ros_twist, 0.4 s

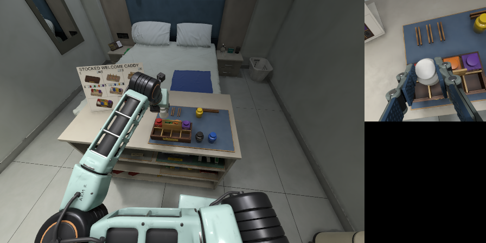R 462 300 1026, 58 5 -81, 8 -100 0, 32. Base. Camera -3 144 1480, 64 8 -76, 12 -99 0

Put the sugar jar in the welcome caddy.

twist: {linear: {x: -0.062, y: 0.103, z: -0.150}, angular: {x: -0.01, y: 0.01, z: -0.15}}
gripper: {position: 0.001}
cmd_vel: {linear: {x: 0.000, y: 0.000}, angular: {z: 0.000}}
